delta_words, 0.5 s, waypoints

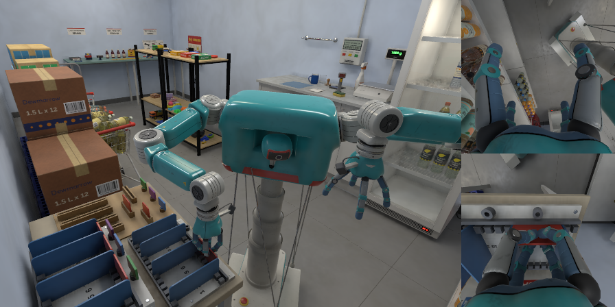R -47 600 568, 0 100 -3, -9 -3 -100, 2, tips 0 -8 121, 8 0 122, 0 8 122, -8 0 122. L 334 394 559, 0 100 0, -96 0 29, 126, tips 0 73 123, 73 0 123, 0 -73 123, -73 0 123. Base. Camera 1485, 1 45 89, 100 -3 0

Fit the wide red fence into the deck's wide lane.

R right 1 down 7 tipaway 0 close 2t500499500i501500500m500501500r499500500 L right 0
